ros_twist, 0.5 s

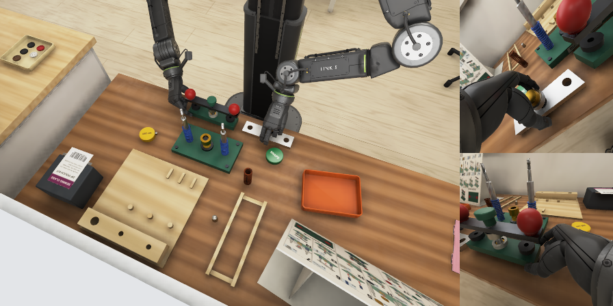R 360 -113 25, 0 67 -74, 100 0 0, 22, tips 12 16 104, 12 64 105, 5 37 53, -8 36 47, -18 35 43. L 350 154 23, 0 0 -100, -100 1 0, 58, tips 12 -4 104, 20 -74 105, 5 -75 105, -9 -34 56, -18 -33 50. Base. Camera 850 268 798, -43 -22 -87, -41 91 -3

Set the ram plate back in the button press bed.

right_twist: {linear: {x: 0.000, y: 0.000, z: 0.000}, angular: {x: 0.00, y: 0.00, z: 0.00}}
right_gripper: {position: 0.007}
right_thumb: {thumb_x: 0.000, thumb_y: 0.000, thumb_z: 0.000}
right_index: {index_x: 0.000, index_y: 0.000, index_z: 0.000}
right_middle: {middle_x: 0.000, middle_y: 0.000, middle_z: 0.000}
right_ring: {ring_x: 0.000, ring_y: 0.000, ring_z: 0.000}
right_little: {little_x: 0.000, little_y: 0.000, little_z: 0.000}
left_twist: {linear: {x: -0.001, y: 0.000, z: -0.010}, angular: {x: 0.00, y: 0.00, z: 0.00}}
left_gripper: {position: 0.053}
left_thumb: {thumb_x: 0.000, thumb_y: -0.008, thumb_z: 0.000}
left_index: {index_x: 0.000, index_y: 0.009, index_z: 0.000}
left_middle: {middle_x: 0.000, middle_y: 0.007, middle_z: 0.000}
left_ring: {ring_x: 0.000, ring_y: 0.000, ring_z: 0.000}
left_little: {little_x: 0.000, little_y: 0.000, little_z: 0.000}
cmd_vel: {linear: {x: 0.000, y: 0.000}, angular: {z: 0.000}}
